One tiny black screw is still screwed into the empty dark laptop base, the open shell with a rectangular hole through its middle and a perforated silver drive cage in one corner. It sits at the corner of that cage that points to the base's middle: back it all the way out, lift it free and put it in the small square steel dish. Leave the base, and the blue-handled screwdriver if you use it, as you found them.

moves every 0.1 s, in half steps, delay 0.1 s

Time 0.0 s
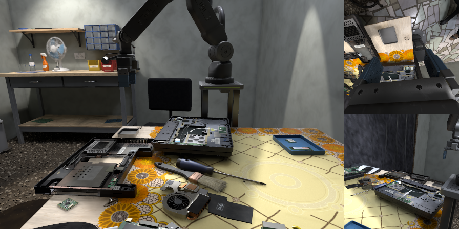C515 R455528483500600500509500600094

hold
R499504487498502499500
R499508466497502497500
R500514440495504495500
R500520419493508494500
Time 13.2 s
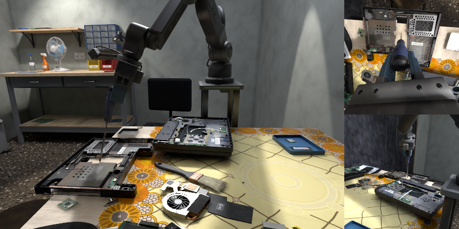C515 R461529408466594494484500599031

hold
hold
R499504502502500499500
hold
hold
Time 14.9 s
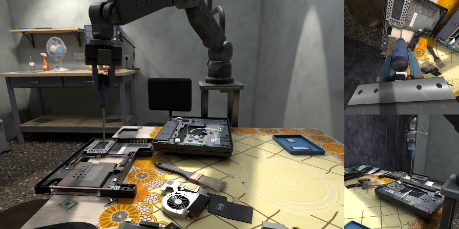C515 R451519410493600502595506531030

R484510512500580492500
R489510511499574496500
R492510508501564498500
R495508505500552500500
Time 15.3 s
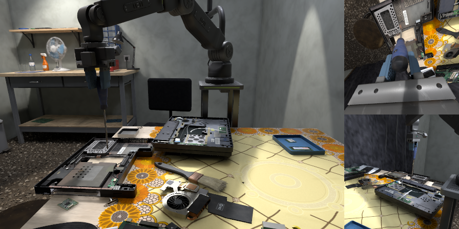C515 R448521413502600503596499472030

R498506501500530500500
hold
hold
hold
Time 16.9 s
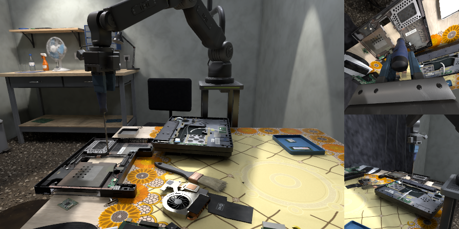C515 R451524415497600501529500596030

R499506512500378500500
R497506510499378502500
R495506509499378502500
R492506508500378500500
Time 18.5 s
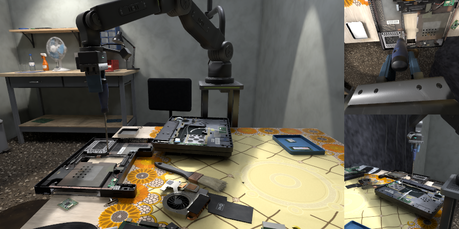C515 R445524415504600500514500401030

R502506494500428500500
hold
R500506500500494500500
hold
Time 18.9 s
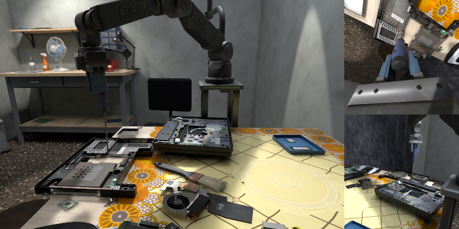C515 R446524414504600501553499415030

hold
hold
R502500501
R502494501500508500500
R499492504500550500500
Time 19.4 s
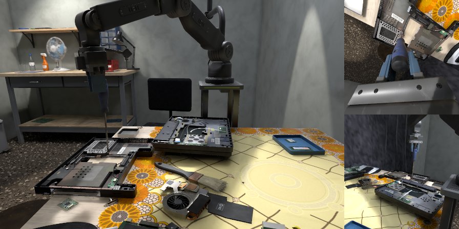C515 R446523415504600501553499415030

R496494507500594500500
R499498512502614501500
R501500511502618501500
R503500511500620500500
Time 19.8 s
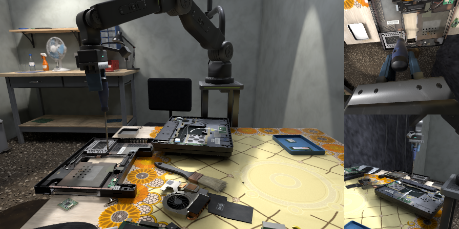C515 R446523416504600500499500400030

R506498510500620500500
R508498508500620500500
R509500507500620500500
R509500505500620500500
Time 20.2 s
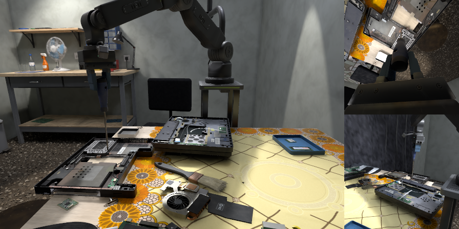C515 R447522418502600496415499447030

R512500501500620500500
R513500499500620500500
R511500497500620500500
R510498494500620500500
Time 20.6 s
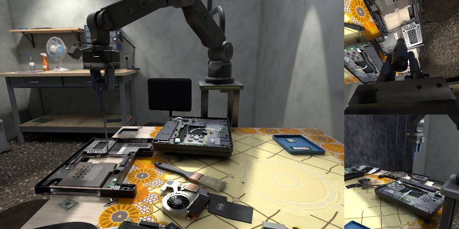C515 R449523419498600497406499533030

R508500492500620500500
R507500490500620500500
R505500489500620500500
R501498488498620499500
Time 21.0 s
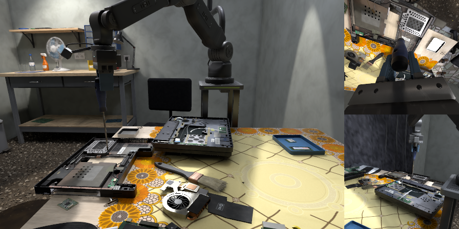C515 R451523417496600499456499590030

R499500489498620499500
R496500491500620500500
R494500490500620500500
R492500492500620500500
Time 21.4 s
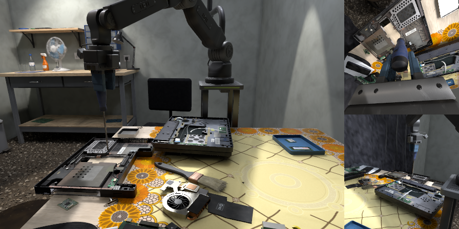C515 R451523414497600502552499585030

R491500493500620500500
R488500497500620500500
R488498497500620500500
R489500501500620500500
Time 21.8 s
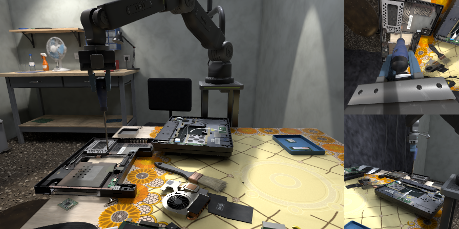C515 R449523413500600504597499524030

R489500503500612500500
R493500502500570500500
R498500499500526500500
hold
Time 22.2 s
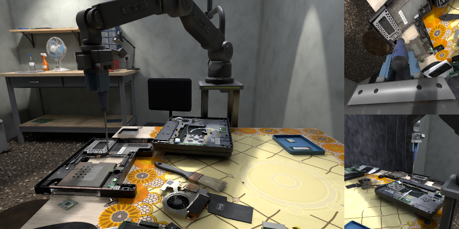C515 R447523413503600503587499450030

hold
R500506500
R502510501502492501500
R504508499502450501500
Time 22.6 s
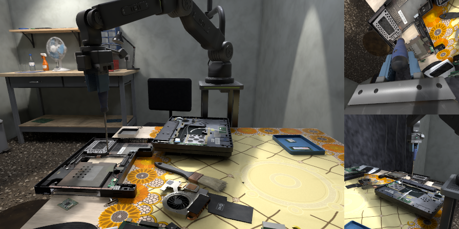C515 R447523413502600503587499450030

R509506498500406500500
R510506501500384500500
R512506501500378500500
R512506503500378500500
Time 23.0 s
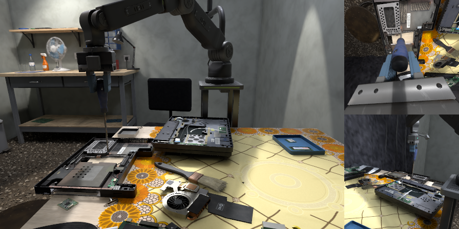C515 R449523413500600503599499516030

R511506505500378500500
R508506508500378500500
R507506510500380500500
R503506511500380500500
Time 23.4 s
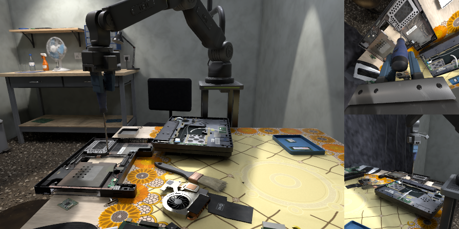C515 R451523414497600502549500587030

R501506513500378500500
R499506512500378500500
R497506512500378500500
R495506511500378500500
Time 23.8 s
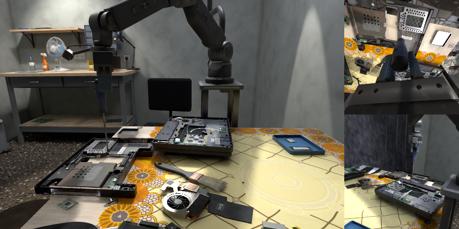C515 R451523417497600499463500593030

R493506509500380500500
R492506506500380500500
R490506506500378500500
R489506503500378500500
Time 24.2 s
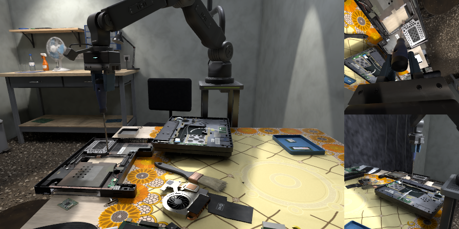C515 R449523419499600496405500530030

R490506499500378500500
R490506497500378500500
R491506495500380500500
R491506493500380500500
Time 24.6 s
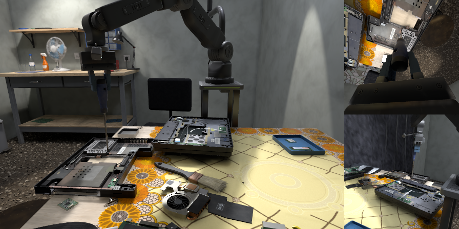C515 R447523418502600497417500444030

R494506490500378500500
R497506489500378500500
R499506489500378500500
R501506490500378500500
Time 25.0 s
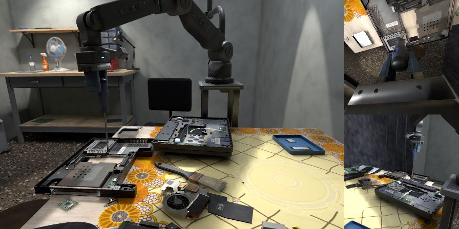C515 R445523416504600499480500402030

R503506490500386500500
R502506494500428500500
hold
hold
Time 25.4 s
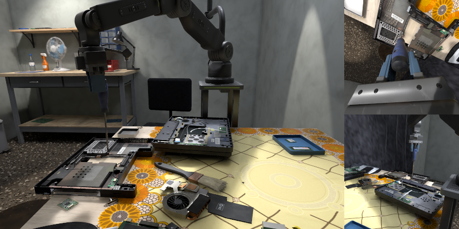C515 R446523414504600502553499415030

hold
R500498500
R500494500499506502500
R499492504499548502500
R498496508500594500500
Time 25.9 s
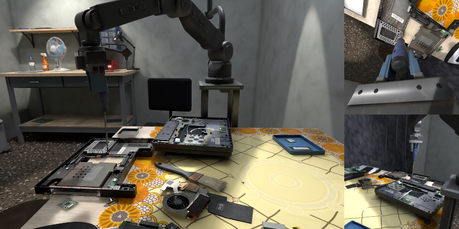C515 R446523414503600501552499415030

R499498512500616500500
R501500513500618500500
R503500511501620498500
R506498510501620498500
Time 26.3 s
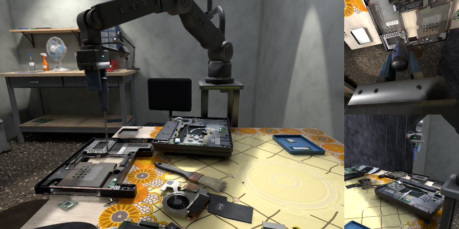C515 R446523417503600499477499403030

R508498508500620500500
R509498507500620500500
R512500503500620500500
R512500501500620500500
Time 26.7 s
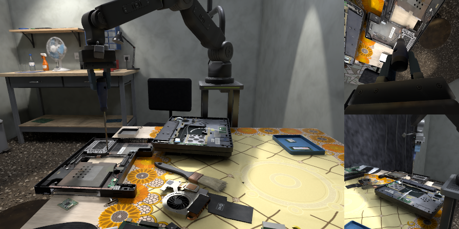C515 R447522419501600496410500457030

R511500499500620500500
R511500497501618498500
R510500494500618500500
R508500492500620500500
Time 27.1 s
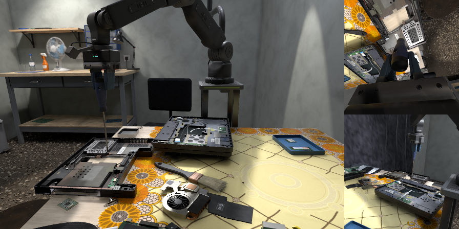C515 R449522418498600497410500543030

R507498490500620500500
R505500489500620500500
R501500490500620500500
R499500489500620500500
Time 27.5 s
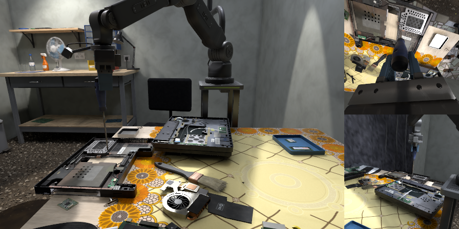C515 R451522416496600500477499597030

R497500489500620500500
R494500490500620500500
R492500492500620500500
R491498493499620502500
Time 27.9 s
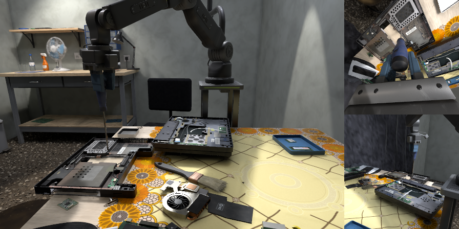C515 R450523414498600503561499579030

R488500497499620502500
R488500499500620500500
R489500501500620500500
R491498502500612500500
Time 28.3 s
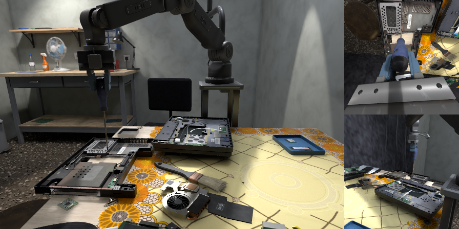C515 R448523413500600504600499502030

R493500502500572500500
hold
hold
R500500500500500500500
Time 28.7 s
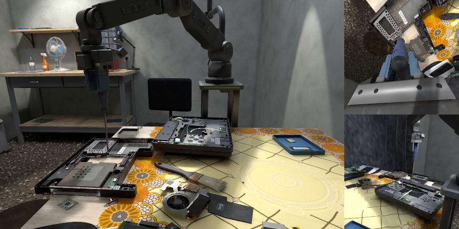C515 R447522414502600503587499450030

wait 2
R501506498
R501510498500492500500
R505508497500450500500
R509504498500406500500
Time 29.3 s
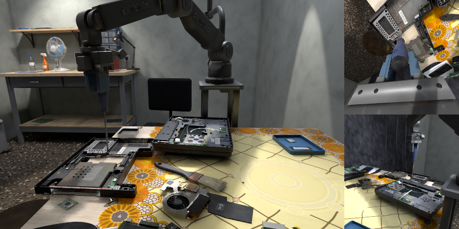C515 R447523413502600503590499456030

R513504499500384500500
R512504501500380500500
R512506503500378500500
R511506505500378500500
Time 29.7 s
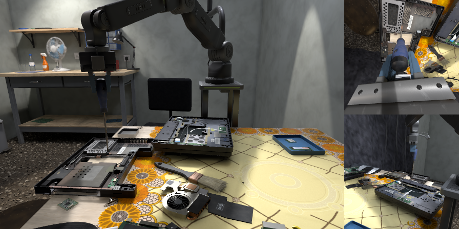C515 R449523413499600503593500537030

R508506508500380500500
R506506510500380500500
R503506511500378500500
R503506513500378500500
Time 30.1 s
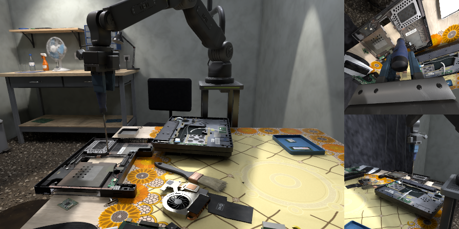C515 R451523415497600501529500596030

R499506512500378500500
R497506512500380500500
R495506509499380502500
R493506509499378502500
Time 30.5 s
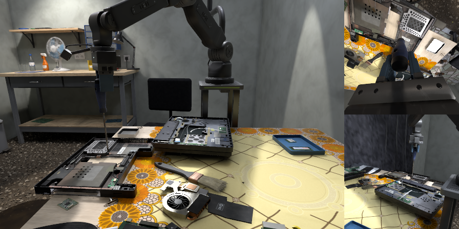C515 R451523417497600498444500583030

R490506507500378500500
R488506505500380500500
R489506501500380500500
R488506499499378502500
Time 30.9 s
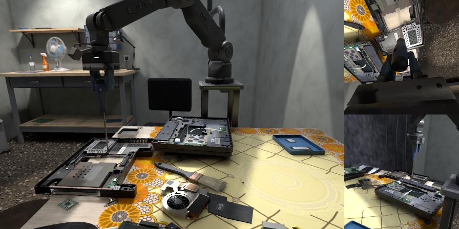C515 R448523419500600496400500508030

R488506497500378500500
R489506495500378500500
R492506492499378502500
R494506492499380502500
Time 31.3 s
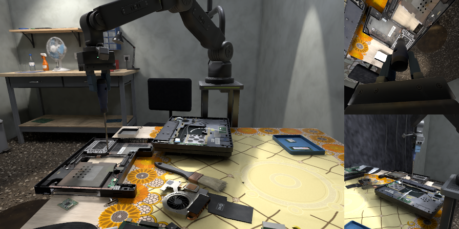C515 R446523418503600498432500427030

R496506491500380500500
R497506489500378500500
R501506488500378500500
R503506488500388500500
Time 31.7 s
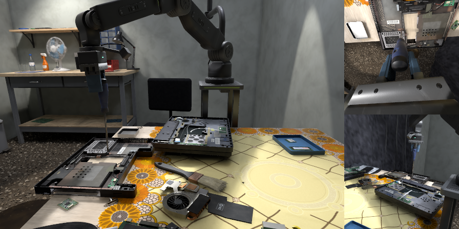C515 R445523415504600500514500401030

R502506492500428500500
R501506498
hold
hold
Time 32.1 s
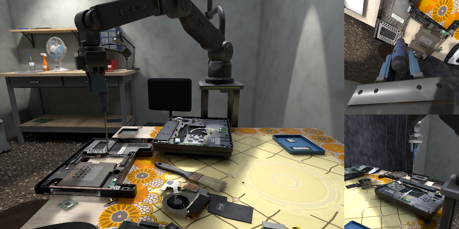C515 R446523414504600502553500416030

R500498500
R500494500500506500500
R499492504499548502500
R497496510499594502500
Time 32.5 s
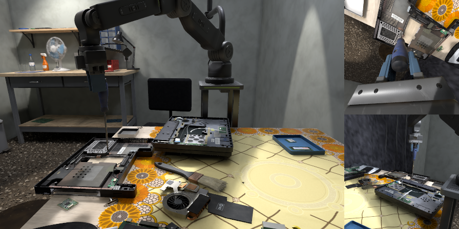C515 R446523414504600502552500415030

R499498512500616500500
R501498511500618500500
R503500511500620500500
R506500510500620500500
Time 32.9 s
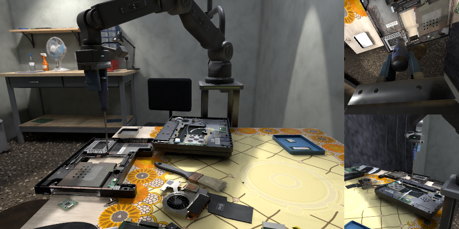C515 R446522417503600499467500406030

R508500508500620500500
R509498507500620500500
R511498505500620500500
R512500501500620500500
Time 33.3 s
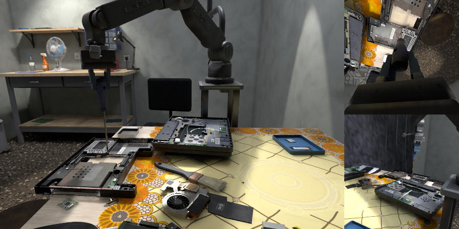C515 R447522418501600497405500467030

R511500499500620500500
R511500497500618500500
R510498494500618500500
R508500492498620499500
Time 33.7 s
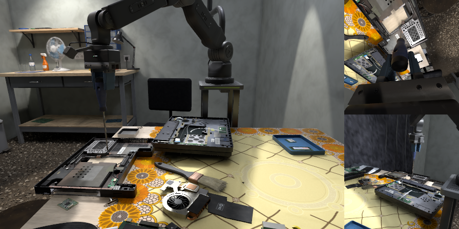C515 R450522418498600497415499553030

R507500491498622499500
R505500489500620500500
R501500488500620500500
R499500487500620500500
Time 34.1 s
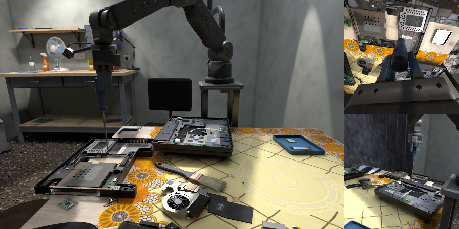C515 R451522416496600500488500599030

R497500489500620500500
R494500490500620500500
R492500492500620500500
R491498493500620500500
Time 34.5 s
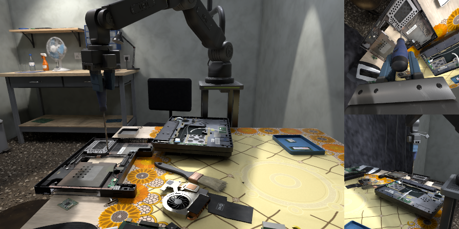C515 R450522414498600503570500572030

R488500497500620500500
R488500499499620502500
R489500501499620502500
R491498504500612500500
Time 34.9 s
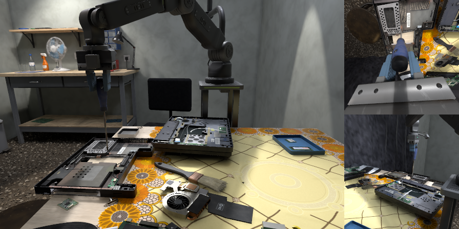C515 R448522413500600504600500490030

R493500502500570500500
R498500499500526500500
hold
R500500500
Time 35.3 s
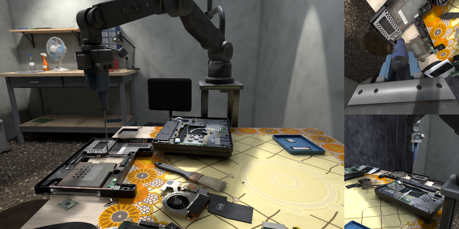C515 R447522413502600503586500450030

hold
R500506500
R500512500500492500500
R504508499500450500500
R509506498500406500500
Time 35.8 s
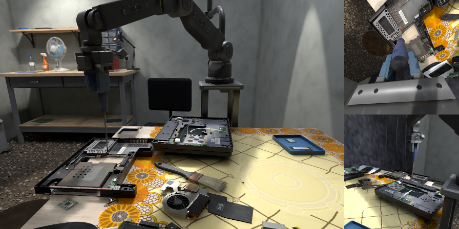C515 R447523413502600503590500456030

R513506499500384500500
R512506501500380500500
R512506503502378501500
R511506505502378501500
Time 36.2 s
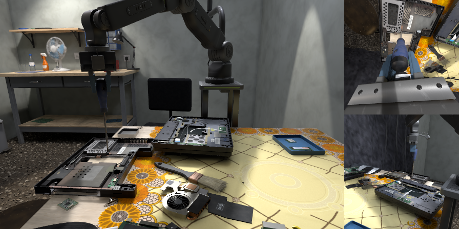C515 R449523413499600503593500537030

R508506508500378500500
R505506512500378500500
R503506511500380500500
R501506513500380500500
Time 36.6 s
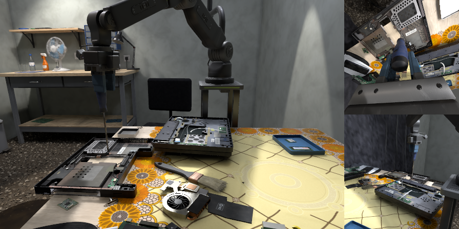C515 R451523415497600501529500596030

R499506512500378500500
R497506512499378502500
R495506509499378502500
R493506509500378500500
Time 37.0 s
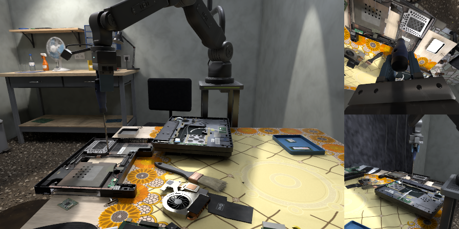C515 R451523417497600498444500583030

R490506506500380500500
R488506505500380500500
R489506503499378502500
R490506499499378502500
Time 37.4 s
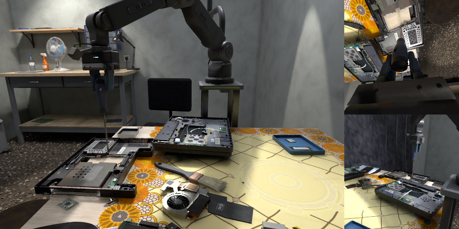C515 R448523419500600496400500508030

R488506497500378500500
R489506495500380500500
R492506492500380500500
R494506490499378502500
